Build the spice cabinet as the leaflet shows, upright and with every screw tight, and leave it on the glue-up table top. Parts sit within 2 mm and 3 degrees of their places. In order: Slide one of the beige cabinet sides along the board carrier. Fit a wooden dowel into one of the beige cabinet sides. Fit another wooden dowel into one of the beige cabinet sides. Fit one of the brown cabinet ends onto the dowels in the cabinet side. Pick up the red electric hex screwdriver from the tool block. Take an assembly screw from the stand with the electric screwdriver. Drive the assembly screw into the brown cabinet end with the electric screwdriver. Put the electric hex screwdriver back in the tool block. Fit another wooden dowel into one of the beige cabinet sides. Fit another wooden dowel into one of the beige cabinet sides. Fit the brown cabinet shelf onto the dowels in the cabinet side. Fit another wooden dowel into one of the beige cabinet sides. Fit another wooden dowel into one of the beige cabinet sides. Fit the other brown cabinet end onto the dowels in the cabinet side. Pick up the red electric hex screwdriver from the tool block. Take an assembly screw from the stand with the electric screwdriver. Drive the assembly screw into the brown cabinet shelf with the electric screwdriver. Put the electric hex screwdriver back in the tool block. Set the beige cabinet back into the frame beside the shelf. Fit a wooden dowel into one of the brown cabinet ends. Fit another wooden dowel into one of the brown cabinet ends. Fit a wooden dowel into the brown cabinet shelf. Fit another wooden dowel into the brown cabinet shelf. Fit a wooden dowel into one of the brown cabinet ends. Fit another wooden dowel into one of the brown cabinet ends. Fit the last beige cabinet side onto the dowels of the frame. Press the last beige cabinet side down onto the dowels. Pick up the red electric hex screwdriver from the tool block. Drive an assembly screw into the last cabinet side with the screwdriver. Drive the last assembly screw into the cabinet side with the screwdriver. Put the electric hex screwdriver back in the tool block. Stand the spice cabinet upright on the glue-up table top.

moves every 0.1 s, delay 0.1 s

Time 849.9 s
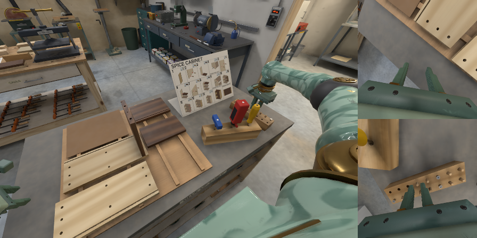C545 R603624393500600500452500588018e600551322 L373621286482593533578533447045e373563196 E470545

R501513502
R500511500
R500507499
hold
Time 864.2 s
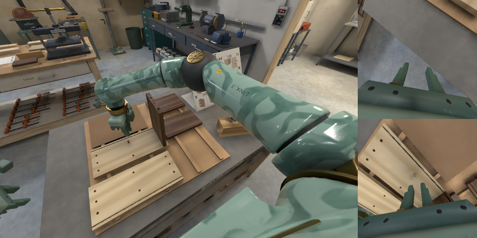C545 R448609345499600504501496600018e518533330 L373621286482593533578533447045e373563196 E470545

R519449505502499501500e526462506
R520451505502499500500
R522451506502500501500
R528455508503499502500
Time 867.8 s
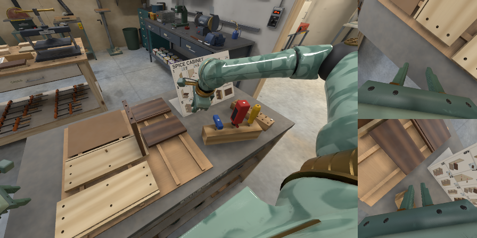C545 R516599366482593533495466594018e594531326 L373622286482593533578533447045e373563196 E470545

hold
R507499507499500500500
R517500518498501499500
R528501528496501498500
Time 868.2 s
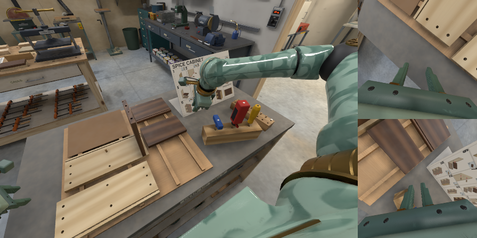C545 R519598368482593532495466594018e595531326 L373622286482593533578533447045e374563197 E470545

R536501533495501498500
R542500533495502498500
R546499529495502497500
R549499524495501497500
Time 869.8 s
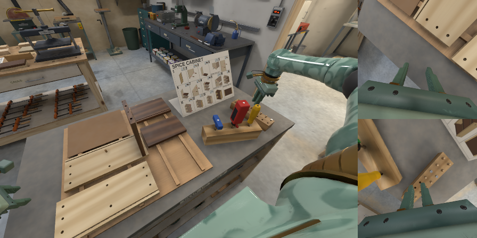C545 R603612389497600505501495600018e608540316 L373622286482593533578533447045e373563197 E470545

R544527488497501497500
R536523489498501498500
R526516492
R513508496500500499500
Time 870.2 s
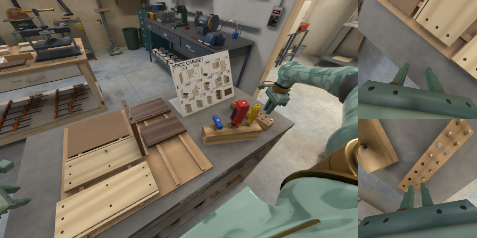C545 R618622385499600501502499600018e608543316 L373622286482593533578533447045e373563196 E470545

hold
R500500500
hold
hold
hold
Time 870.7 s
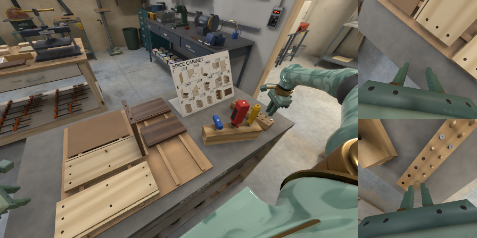C545 R619623384500600501502499600018e608543316 L373622286482593533578533447045e373563197 E470545

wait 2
R499506500499501500500
R498512501
R499515501
R500513500500500499500
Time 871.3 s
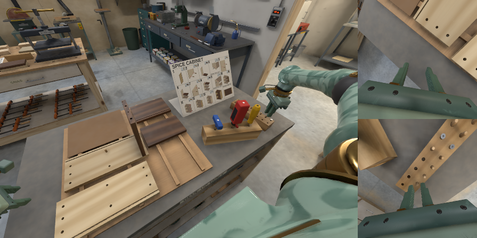C545 R619626385500600500502500600018e606545318 L373622286482593533578533447045e373563197 E470545

R500507499
hold
hold
hold
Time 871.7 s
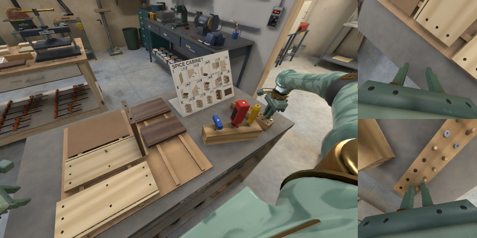C545 R619629385501600500502500600018e605546319 L373622286482593533578533447045e373563197 E470545

R501500500500500500482
hold
hold
hold
hold
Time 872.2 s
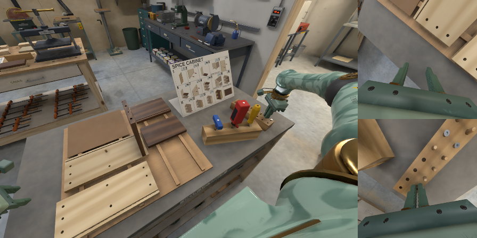C545 R619629385501600500502500600006e605546319 L373622286482593533578533447045e373563197 E470545

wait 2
R499492500
R498483500
R494473499
R486465497500500501500
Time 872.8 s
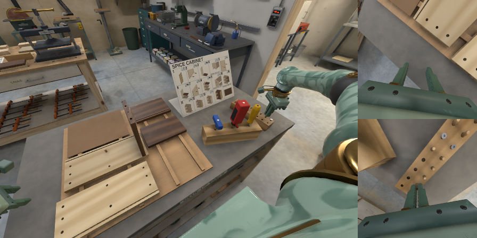C545 R618623385501600500502500600006e607544316 L373622286482593532578533447045e373563196 E470545

R471465495500500501500
R458468493
R452470493500500501500
R450470493501500501500
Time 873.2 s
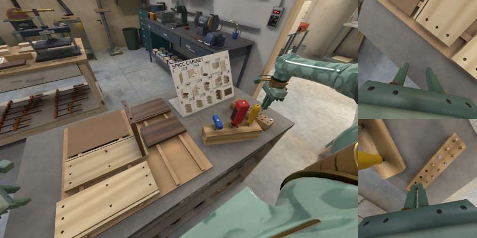C545 R602609383501600502502498600006e613540311 L373622286482593532578533447045e373563197 E470545

R451470493
R452470493
R451470493500500501500e493490508 Le500500501
R450470493
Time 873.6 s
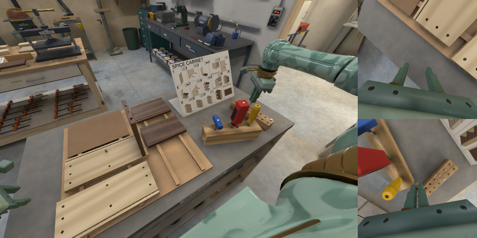C545 R585597380501600503503497600006e613538311 L373622286482593532578533447045e373563197 E470545

R451470493
R450470492500499500500
R451471493501499501500
R450470493501500501500
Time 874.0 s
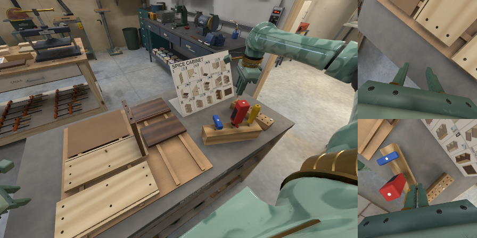C545 R561583377500600505502495600006e607532317 L373622286482593532578533447045e373563197 E470545

R450472491
R450475491
R449478489e473478515
R447481488
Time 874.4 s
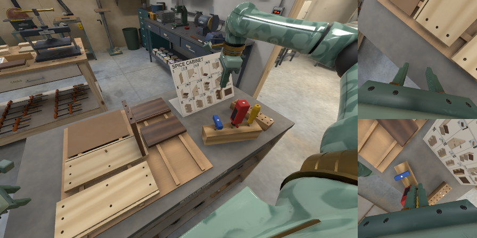C545 R543573374500600505502495600006e599527322 L373622286482593532578533447045e373563197 E470545

R447484486
R447487485
R447490483
R447494482
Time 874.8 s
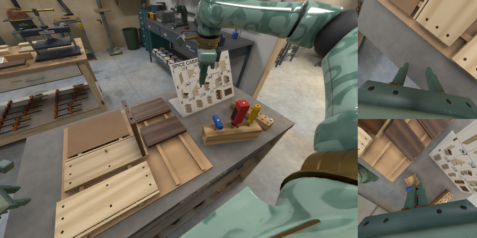C545 R520567368500600505502495600006e585518329 L373622286482593532578533447045e373563197 E470545

R447497481
R446498481
R447499481499500501500
R447499480
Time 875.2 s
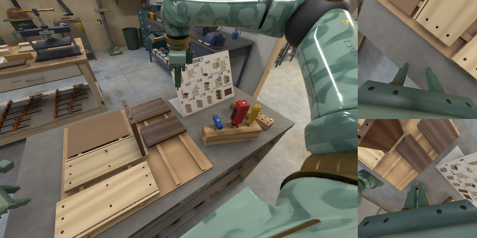C545 R494566359500600504502496600006e563512334 L373622286482593532578533447045e373563197 E470545

R448499481
R447499481499500500500
R447499481e449494493
R447499480
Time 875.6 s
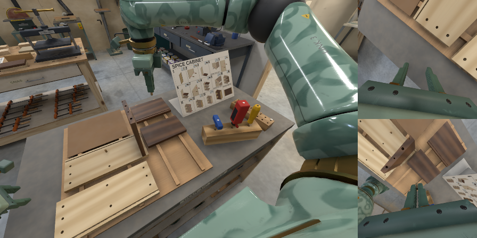C545 R474566351500600503503497600006e548511333 L373622286482593532578533447045e373563197 E470545

R447499480500499501500
R447499481
R448501481499500501500
R448504480
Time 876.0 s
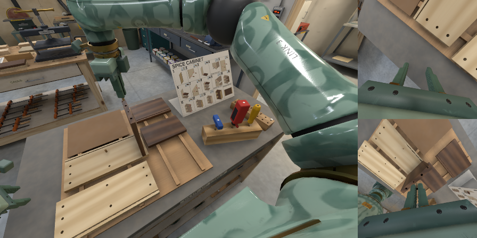C545 R448566342500600502502498600006e520511326 L373621286482593532578533447045e373563196 E470545

R450512478e449521477
R455520477500500500500e453531477
R465532478
R474542478
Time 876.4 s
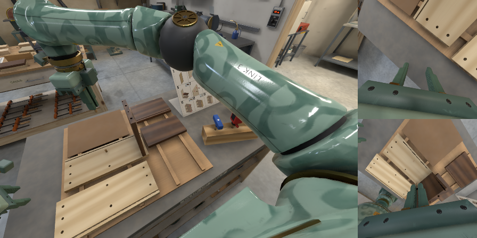C545 R429574332501600500502500600006e501522316 L373621286482593532578533447045e374563197 E470545

R486548481
R496553482500500500500
R504553484
R507555485
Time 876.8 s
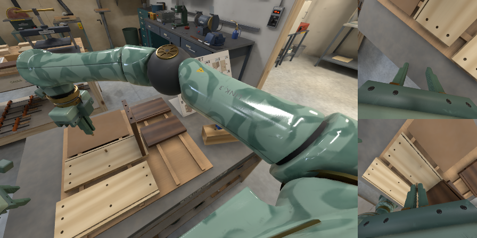C545 R426596323501600500502500600006e498534316 L373621286482593533578533447045e373563196 E470545

R509554486e505524506
R509552486e503523503
R508542488
R506531491
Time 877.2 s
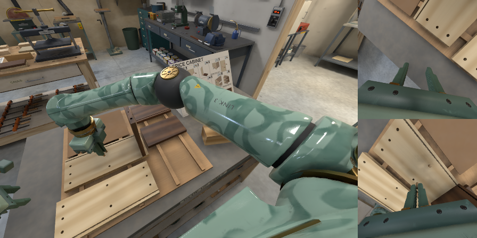C545 R429618318500600500502500600006e499544318 L373622286482593532578533447045e373563197 E470545

R503516496
hold
hold
R501499500
hold
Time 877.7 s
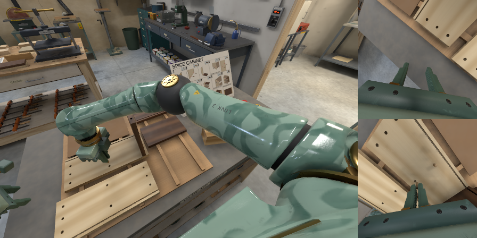C545 R430622317500600500502500600006e500546318 L373622286482593533578533447045e373563197 E470545

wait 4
R500500499
R500503499
R500505498
R501506498500500499500
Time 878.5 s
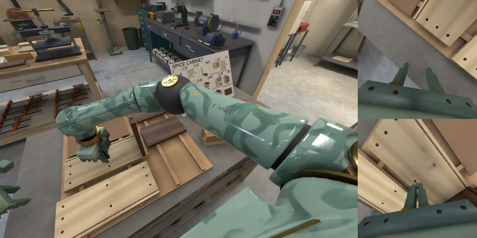C545 R430623317500600500502500600006e500547317 L373622286482593533578533447045e373563197 E470545

R501505498
R500505497
R500505497
R500505498
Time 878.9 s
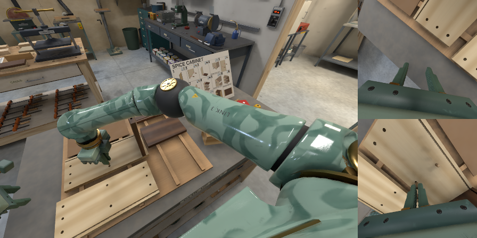C545 R430625316501600500502500600006e499549316 L373622286482593533578533447045e373563197 E470545

R501505499
R501505500
R501507500
R501510500
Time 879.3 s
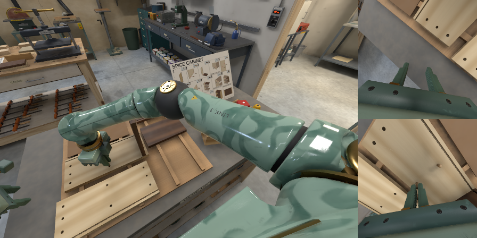C545 R429626316501600500502500600006e499549317 L373622286482593533578533447045e373563197 E470545

R501512500
R501515500
R499501501
R500499501
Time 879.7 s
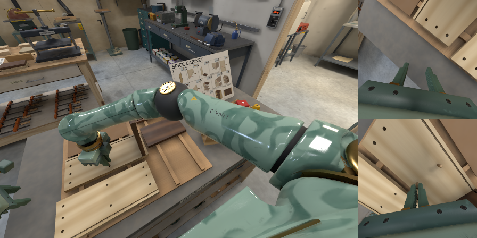C545 R429627316501600501502499600007e498550317 L373622286482593533578534447045e373563197 E470545

hold
hold
hold
hold
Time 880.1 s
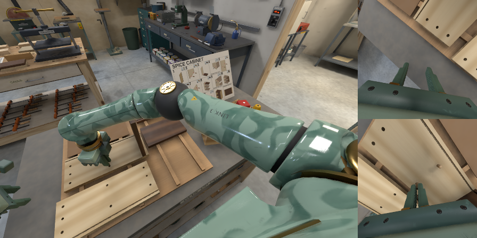C545 R429626316501600500502500600006e498550316 L373622286482593533578533447045e373563197 E470545

R501500500
R502501499
R501502499
R500503500
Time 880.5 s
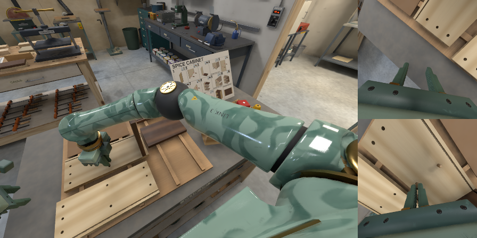C545 R430627315501600500502500600006e499550316 L373622286482593533578533447045e373563196 E470545

R500504500
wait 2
R500503500
hold
R501503501
R501502500
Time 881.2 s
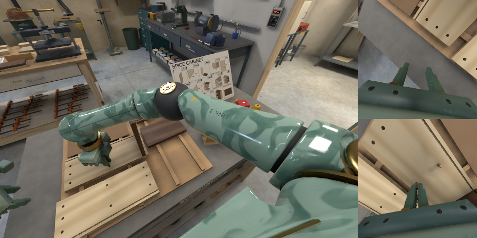C545 R430627316501600500502500600006e499550316 L373622286482593533578533447045e373563197 E470545

R501503499
R500503499500500500500
hold
R500503498
R499503499
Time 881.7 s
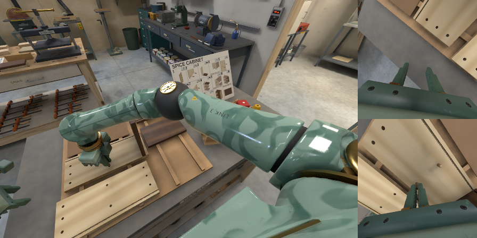C545 R430627316501600500502500600006e499550316 L373622286482593533578533447045e373563197 E470545

R498503500
hold
R499502500
R500503501
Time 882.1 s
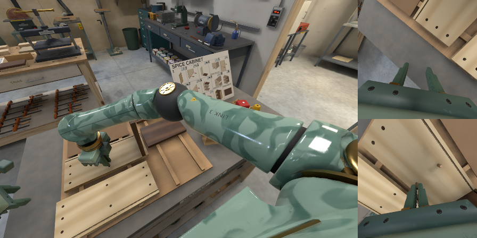C545 R429627316501600500502500600006e498550316 L373622286482593533578534447045e373563197 E470545

hold
R501502501
R502503502
R502503501
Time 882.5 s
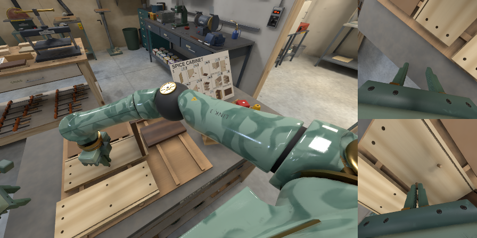C545 R430627316501600500502500600006e499550317 L373622286482593533578533447045e373563197 E470545

R503503500
R504503500
hold
R503503498
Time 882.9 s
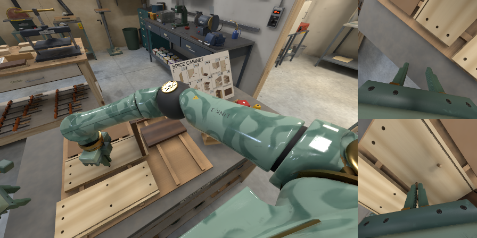C545 R430627316500600500502500600006e500550317 L373622286482593533578533447045e373563197 E470545

R502503498
R501503497
R500503497
R499503496
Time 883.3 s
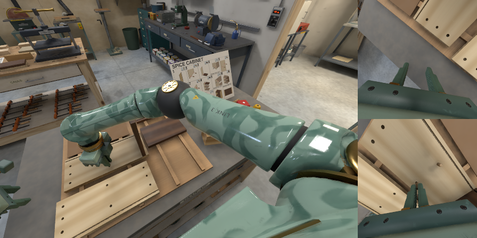C545 R430627315500600501502499600006e500550317 L373622286482593533578533447045e373563197 E470545

R498503496
R497503496
R499500499
R501501499
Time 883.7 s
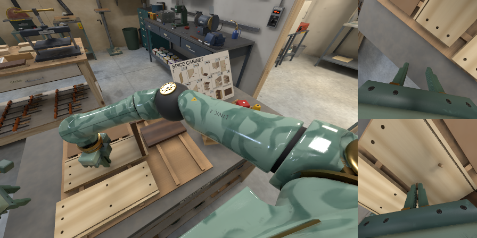C545 R430628315501600500502500600006e498550316 L373622286482593533578533447045e373563196 E470545

R501502499
R501503499500500499500
R501504500
R501504500
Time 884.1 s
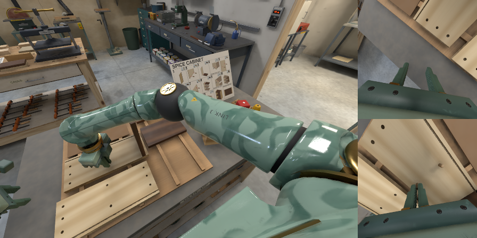C545 R430628315501600500502500600006e499551316 L373622286482593533578533447045e373563197 E470545

R501504500
R501505500
R501505500500500500500
R501505500
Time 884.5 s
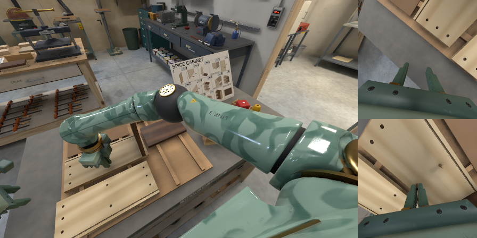C545 R429629315501600500502500600006e498551316 L373622286482593533578533447045e373563197 E470545

R501505500
R501505500
R501505500
R501506500
hold
